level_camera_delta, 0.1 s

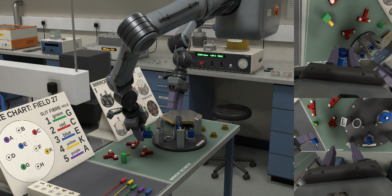R 107 507 1628, -19 93 -31, 56 37 74, 48. L -34 576 1484, 26 88 40, 27 -47 84, 29. Base. Camera 695, -1 27 96, 100 2 0

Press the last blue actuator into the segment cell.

R456479480480494516500 L514491521498459472471 B500500500
